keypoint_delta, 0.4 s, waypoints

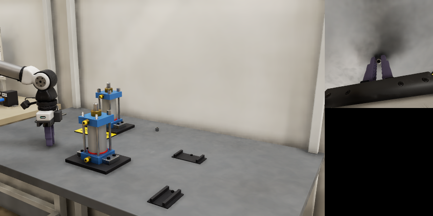R -399 415 1123, 0 100 0, -3 0 100, 13. Base. Camera 430, 0 25 97, 100 0 0

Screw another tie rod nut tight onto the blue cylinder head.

R500494500500500513500500488 B500500500
